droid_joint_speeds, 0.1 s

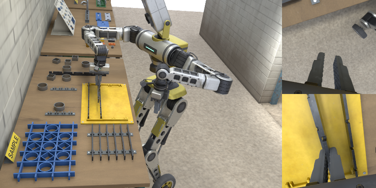R joints 88 37 -88 115 -94 92 18, 386 -113 91, 4 -3 -100, 87 -50 5, 6. L joints 116 84 -105 125 -82 98 -19, 325 345 152, 0 0 -100, -86 -51 0, 18. Torso joints 400. Base. Camera 1223 1248 975, -56 -65 -51, -79 61 10

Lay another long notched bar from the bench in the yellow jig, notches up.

[-0.02, -0.78, 0.04, -0.28, 0.14, 0.09, 0.43, 1.00, 0.00, 0.00, 0.00, -0.01, 0.00, 0.00, -0.01, 0.84, -0.002, 0.000, 0.000, 0.00]
